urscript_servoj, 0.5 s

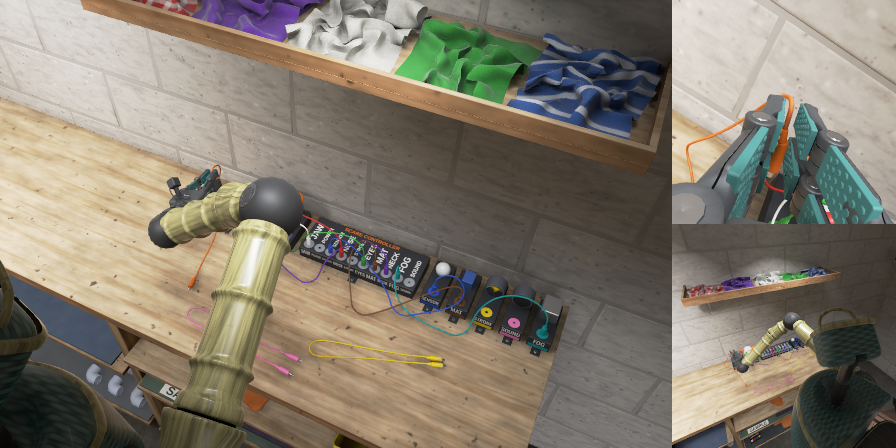R joints 108 -2 46 92 22 73 118, 911 169 1070, 98 1 -18, 5 -97 23, 11. Torso joints 738. Camera -117 -545 2249, 63 22 -75, 33 -95 0
servoj([1.8909, -0.0287, 0.8086, 1.6066, 0.3860, 1.2812, 2.0560])
rq_move(229)
set_torso([0.738])

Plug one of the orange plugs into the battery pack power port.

servoj([1.6273, -0.1045, 0.7667, 1.3007, 0.1925, 1.4133, 2.3326])
rq_move(254)
set_torso([0.740])
